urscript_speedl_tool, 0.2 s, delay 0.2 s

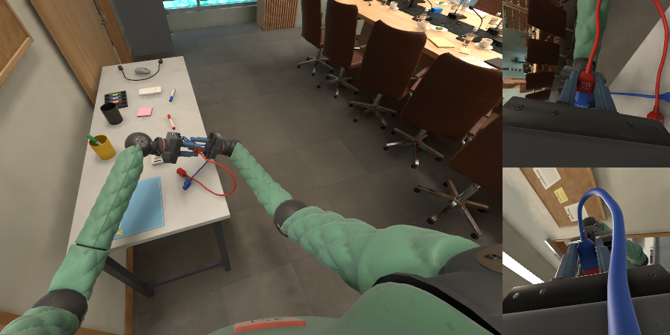R -241 656 683, -77 -52 -38, -41 85 -33, 30. L -217 652 640, 79 49 36, -39 87 -31, 27. Base. Camera 826, 0 76 65, 100 0 0

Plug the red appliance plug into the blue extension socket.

speedl(in_tool([-0.002, -0.001, -0.029, 0.00, 0.00, 0.00]), a=5) # right
rq_move(138) # right
speedl(in_tool([0.000, 0.000, 0.000, 0.00, 0.00, 0.00]), a=5) # left
rq_move(255) # left
set_base([0.000, 0.000, 0.00])
